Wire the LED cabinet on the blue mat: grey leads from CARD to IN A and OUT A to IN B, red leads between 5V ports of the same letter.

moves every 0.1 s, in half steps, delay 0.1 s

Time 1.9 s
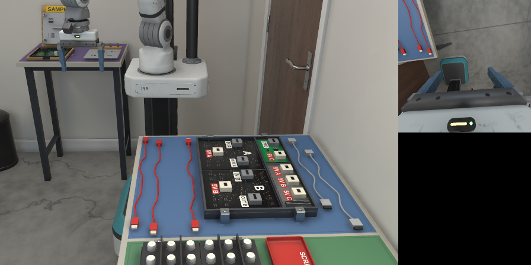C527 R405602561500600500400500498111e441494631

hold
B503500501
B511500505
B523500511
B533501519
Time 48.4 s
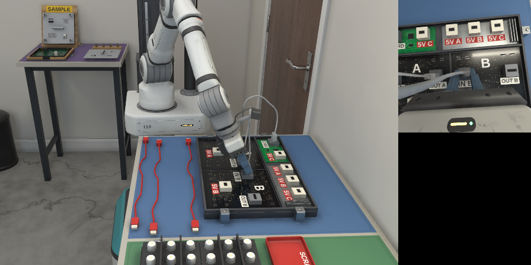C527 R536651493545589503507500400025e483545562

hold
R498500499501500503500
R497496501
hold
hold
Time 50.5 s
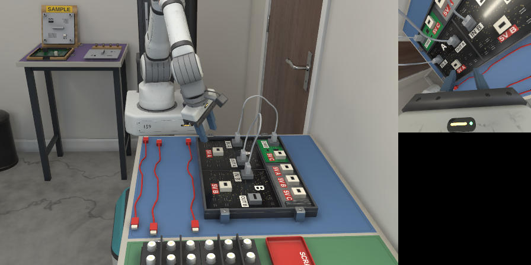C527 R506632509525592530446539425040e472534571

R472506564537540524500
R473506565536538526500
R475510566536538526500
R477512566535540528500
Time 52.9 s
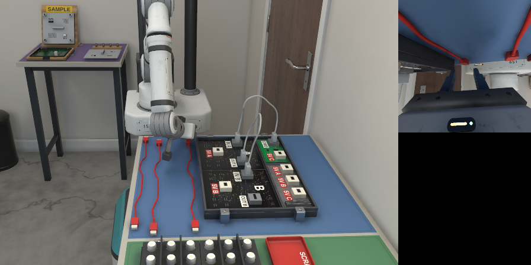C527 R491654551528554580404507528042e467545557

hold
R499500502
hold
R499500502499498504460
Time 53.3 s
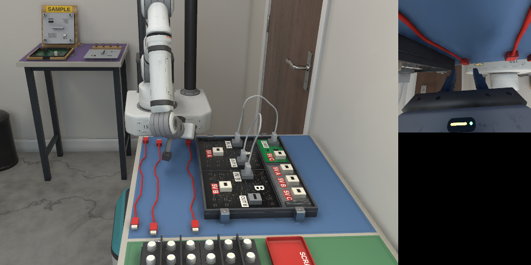C527 R491653551528554579404507529040e467545557

R499496504498498506500
R496492507498496508500
R495492511497496510500
R495496511496494511500
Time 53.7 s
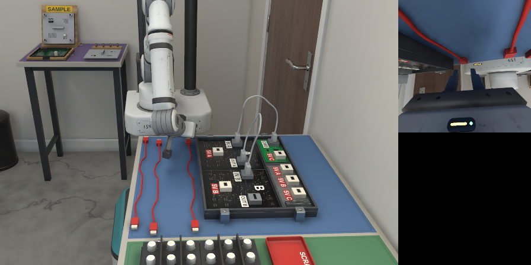C527 R490653552524556579404503527024e468544559

R496500507497496510500
hold
hold
hold
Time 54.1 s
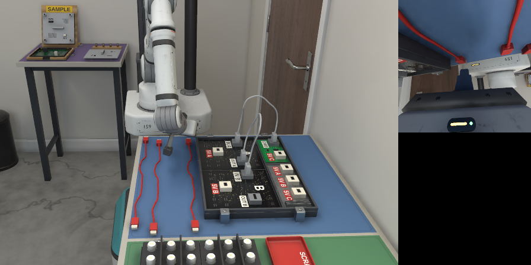C527 R490653553520558579403499525000e469542561

R499500502500500500540
hold
R500500500
hold
hold
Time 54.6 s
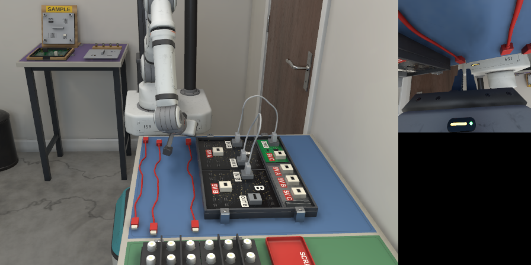C527 R490653553520558579403499525012e469542561

hold
hold
hold
hold
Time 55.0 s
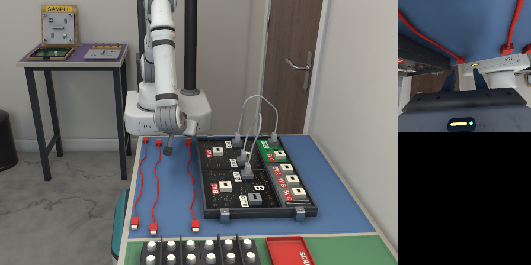C527 R490653553520558579403499525041e469542561

hold
R500502500503500499500
R500506500
R500510500503498499500
R500510500501498498500
R499512502
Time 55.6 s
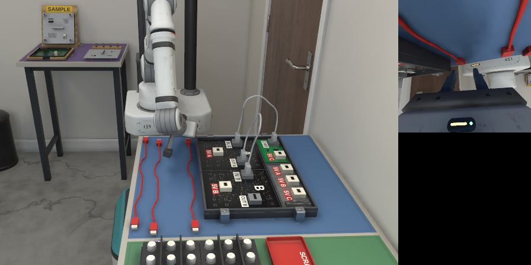C527 R490654553520557580403499525041e469544559

R500512500
R500512500
R500512500
R500512500
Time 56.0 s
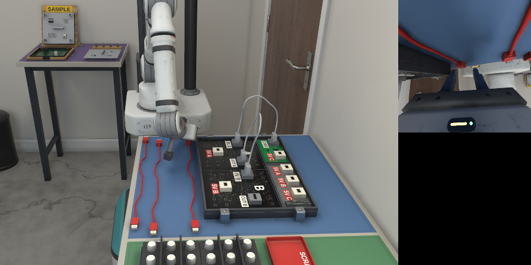C527 R490656553520557580403500524041e469545558

R500512500
R500512500
R500512500
R500512500
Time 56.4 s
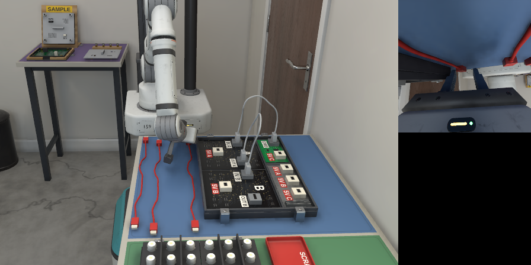C527 R490659553520557580403500524041e470547556

R500508500
hold
hold
R500502500500500500460
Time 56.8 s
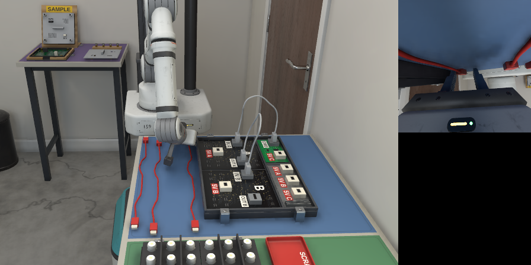C527 R490660553520557580403500524040e470548555

hold
hold
hold
hold
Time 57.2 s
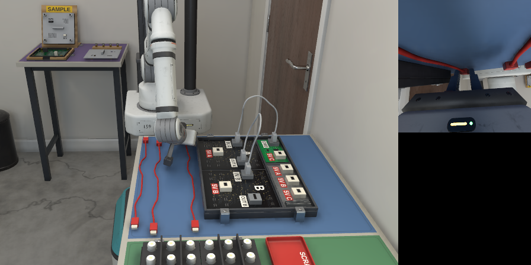C527 R490660553520557580403499524019e470548555

hold
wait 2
R502484501
R503462497498500499500
R505426485497496497500
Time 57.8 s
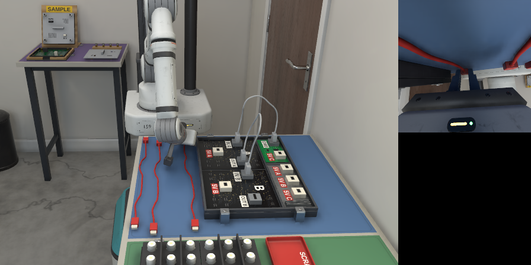C527 R490659553520557580403499524017e470547556

R509398471492492493500
R515386459484480485500
R522388450476470476500
R527396439471464472500
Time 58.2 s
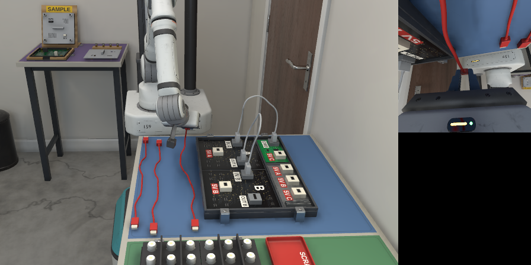C527 R491641548518561577402506518017e469538566

R532402432469464472500
R540412426467464471500
R546422420468464469500
R550432413468464469500
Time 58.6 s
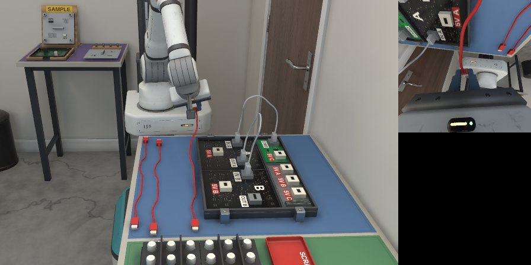C527 R498621534513574566404526489017e471532574

R554440408467464471500
R561452406467464471500
R566462403467464471500
R568472402467466471500
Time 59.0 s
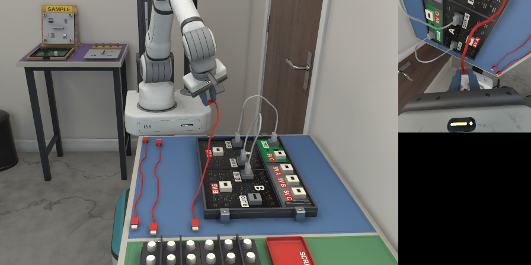C527 R509608516514585551418539458017e474535572

R572478403465466470500
R576488404465466470500
R578496405465466470500
R582510406465466470500
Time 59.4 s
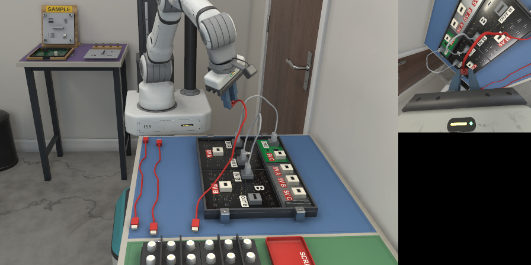C527 R523603496521591535440540431017e480543563

R586520412465466472500
R590534421467466473500
R590548434467466473500
R587566450467468473500
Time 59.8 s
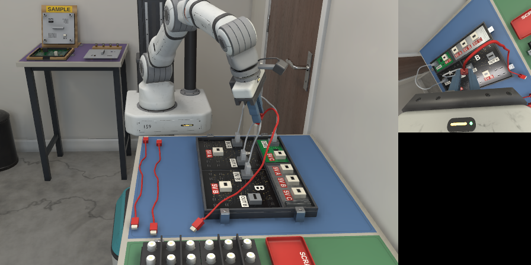C527 R540606478532593520467530410017e487556553

R583576463467468473500
R575588480467468473500
R570600490470470476500
R556610501476478482500
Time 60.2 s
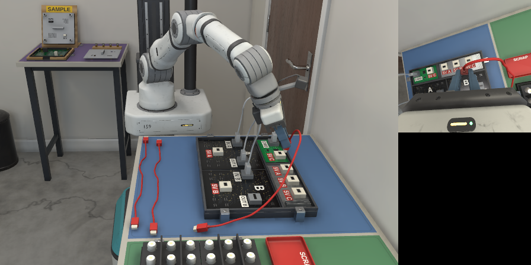C527 R557621470546589508494512401017e492562550

R546610506485486489500
R527588506494494494500
R511556504
R501524503
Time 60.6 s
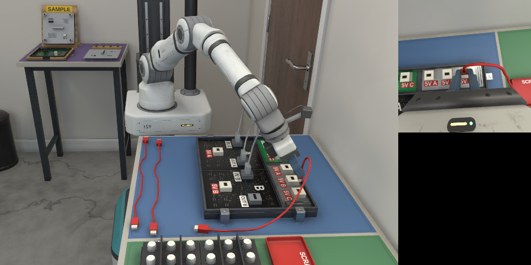C527 R567642470553585504507500400017e496567549

hold
R499500502
hold
hold
hold
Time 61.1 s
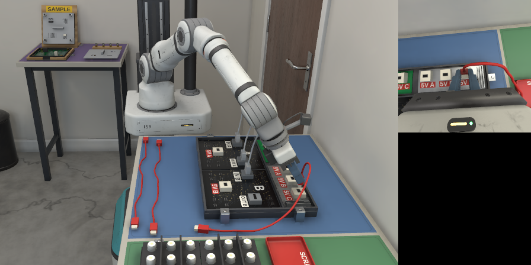C527 R567645471553585504507500400017e496568549

R500504500
R501508498499500502500
R501512498
R501512498
R498512499
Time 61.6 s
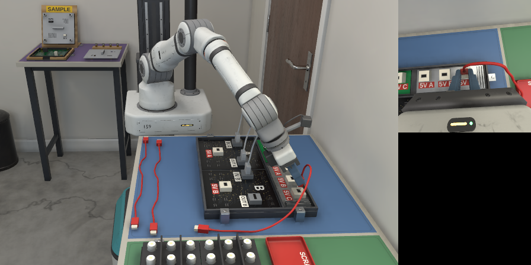C527 R567646470553585504507500400017e497569548

R498510499
R500510500
R498514499
R498516499501500503500
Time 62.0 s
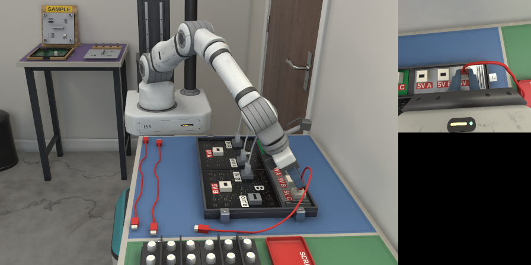C527 R567648470553585503507500400017e497569548

R500520500
R499524502
R499526502
R499530502
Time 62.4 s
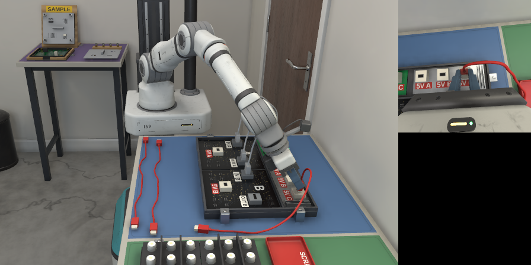C527 R567649470553585503507500400017e497570547

R500534500
R500534500
R500536500
R500540500
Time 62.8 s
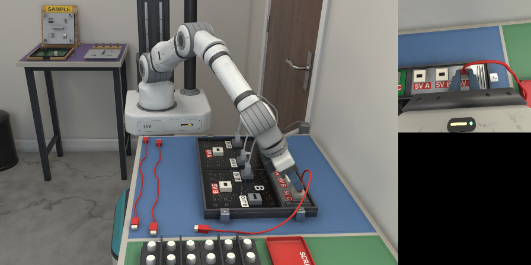C527 R567650470554584503507500400017e497571547

R500546500
R503504497500500500500
R501506498501500504500
hold
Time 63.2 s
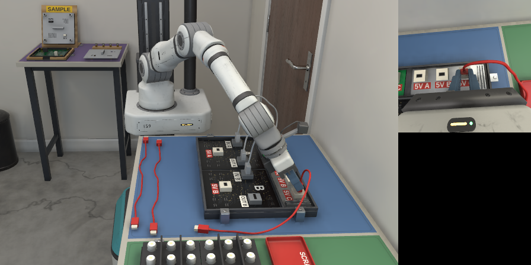C527 R567650470555583504507500400017e497571547

hold
hold
hold
R500500500501500504500
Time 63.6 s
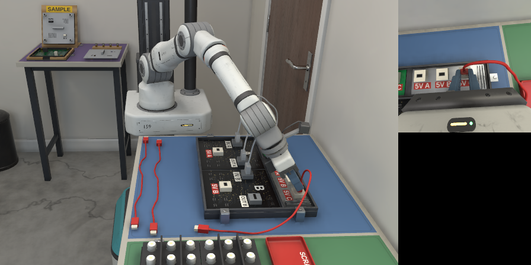C527 R567650470554584504507500400017e497571547

R499496502
R499494502
hold
hold
R499496502500500500517
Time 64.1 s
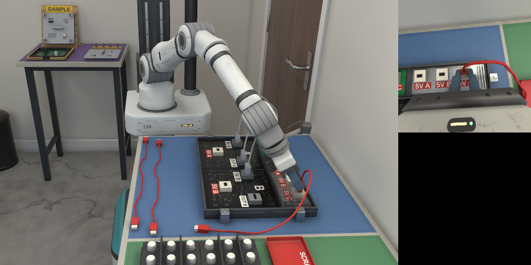C527 R567650470552585504507500400017e497570547

R497496501
R491482501
R479466500
R461436498501500503500
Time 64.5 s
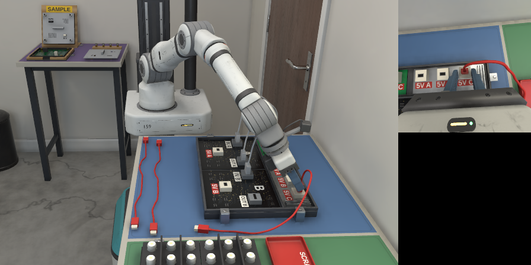C527 R567649470552585504507500400034e497569548

R443418501500500508500
R427422505497500524500
R417442510494498540500
R408462507493498550500
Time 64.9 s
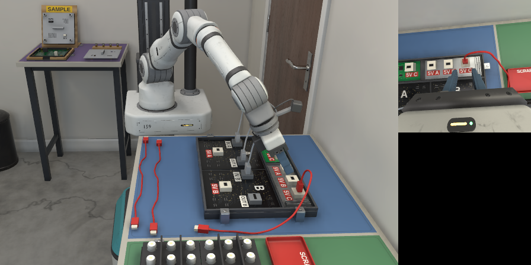C527 R556635471546589503507500400034e492560551

R401478501494496555500
R402490486493496556500
R406498473492496558500
R414508459492496558500
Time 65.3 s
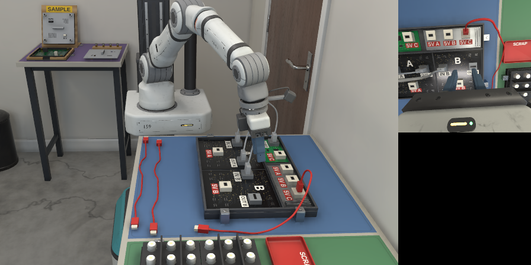C527 R537629470512599499510498400034e491556555

R422514447492494558500
R431522439492494560500
R435528438492494560500
R442538444492492560500
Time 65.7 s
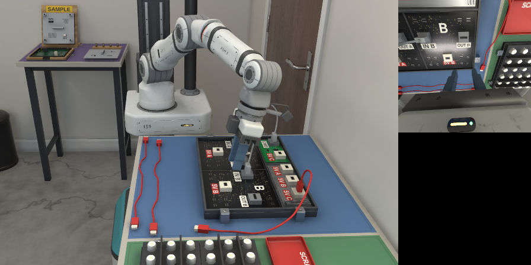C527 R520630461472596493514497401034e496568548

R445546449492492560500
R449558461494494555500
R453566471494494546500
R464560482495496530500
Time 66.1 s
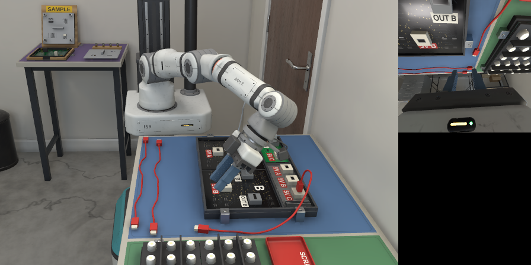C527 R509639450438577487520499402034e503592541

R477542493
R488522498
hold
hold
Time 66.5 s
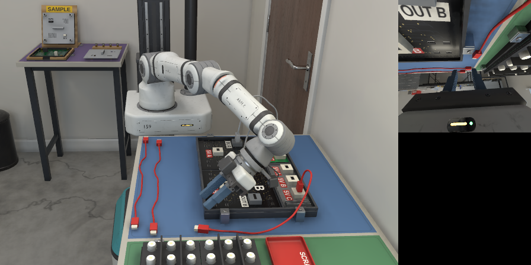C527 R503648448429568484521500402034e503598540

hold
B503500500
B511500500
B520500500
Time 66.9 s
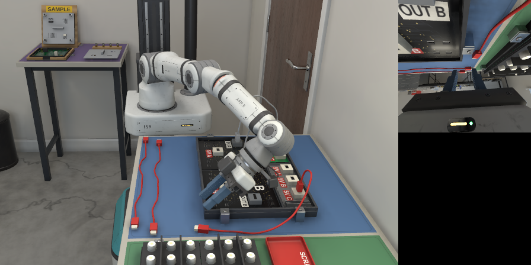C527 R503648447429568484521500402034e503597539

B525500500
B522500500
B513500500
hold
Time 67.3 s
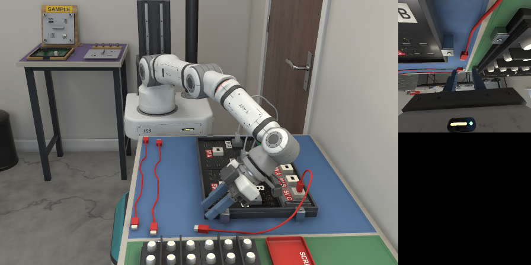C527 R505649438429568484521500402034e504597531

hold
hold
hold
hold
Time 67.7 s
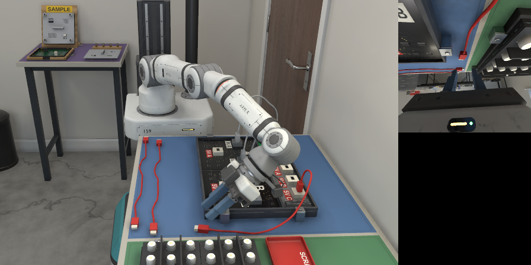C527 R505648438429568484521500402034e504597530

R491514501501500498500
R485530502
R487540502503500499500
R495544503
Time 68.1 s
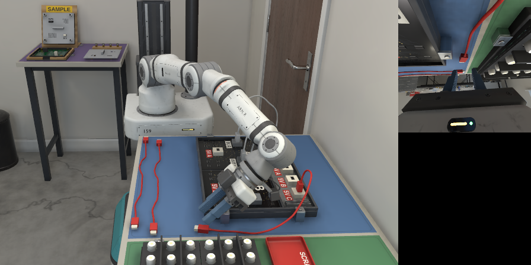C527 R503652438429569484521500402034e503596529

R499540502
R498532499
R500520500
R500514500
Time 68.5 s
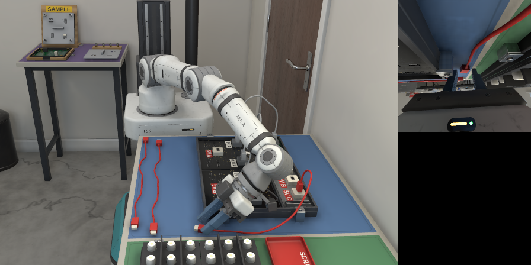C527 R502660438429569485522501402034e503599529

hold
R500502500
R500502500500500500466
hold
hold
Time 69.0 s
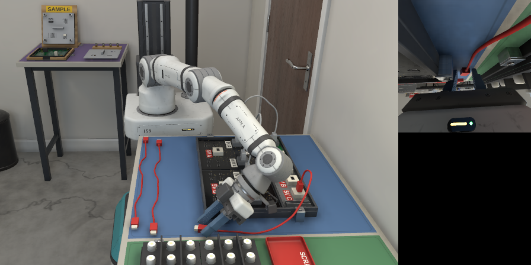C527 R502661438429569485522500402034e503600529

hold
hold
hold
hold
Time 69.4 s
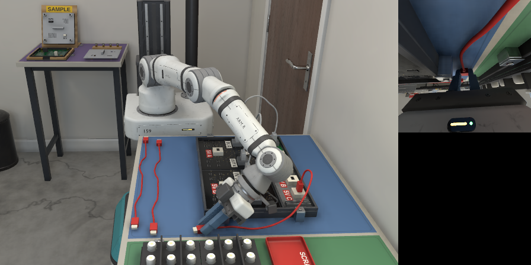C527 R502661438429569484522500402017e503600529

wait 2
R501490504
R504474508
R516440515499500496500
R529414528500502487500
